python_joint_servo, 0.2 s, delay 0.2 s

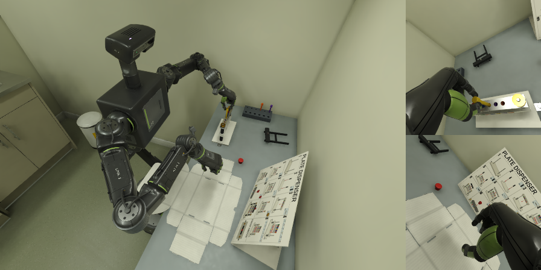R joints 77 48 -79 132 51 -80 64, 414 -104 172, 0 0 -100, 94 33 0, 28, tips 15 17 124, 15 76 125, 6 43 74, -10 40 66, -21 39 59. L joints 62 79 -54 140 56 -90 75, 385 308 208, 1 0 -100, -95 -32 -1, 4, tips 15 -32 124, 16 -57 126, 7 -45 63, -11 -42 56, -22 -42 51. Torso joints 424. Base. Camera 524 -580 897, -22 66 -72, 95 32 1
right.servo_j([1.341, 0.832, -1.375, 2.298, 0.896, -1.396, 1.120])
right.gripper.move(0.028)
right.move_thumb(0.015, 0.017, 0.124)
right.move_index(0.015, 0.076, 0.125)
right.move_middle(0.006, 0.043, 0.074)
right.move_ring(-0.010, 0.040, 0.066)
right.move_little(-0.021, 0.039, 0.059)
left.servo_j([1.077, 1.371, -0.948, 2.436, 0.976, -1.574, 1.310])
left.gripper.move(0.004)
left.move_thumb(0.015, -0.032, 0.124)
left.move_index(0.016, -0.057, 0.126)
left.move_middle(0.007, -0.045, 0.063)
left.move_ring(-0.011, -0.042, 0.056)
left.move_little(-0.022, -0.042, 0.051)
torso.move(0.424)
base.move(0.000, 0.000, 0.000)

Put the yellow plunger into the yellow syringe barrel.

right.gripper.move(0.027)
right.move_thumb(0.015, 0.016, 0.124)
right.move_index(0.015, 0.077, 0.125)
left.servo_j([1.020, 1.381, -0.980, 2.441, 0.907, -1.524, 1.334])
left.gripper.move(0.000)
left.move_thumb(0.017, -0.043, 0.121)
left.move_index(0.017, -0.048, 0.123)
left.move_ring(-0.011, -0.043, 0.056)
left.move_little(-0.022, -0.042, 0.050)
